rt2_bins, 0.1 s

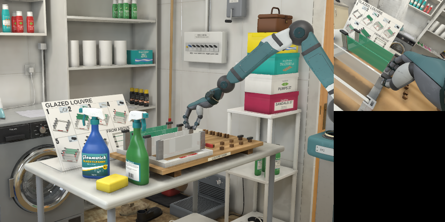R 336 -538 154, 30 -3 -95, 7 -100 6, 23, tips 15 27 124, 22 66 125, 4 66 125. Base. Camera 1638 669 520, -68 -71 -17, -72 69 1

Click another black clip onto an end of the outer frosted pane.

0 128 128 129 128 128 128 192 128 128 128 128 128 128 128 128 128 128 128 128
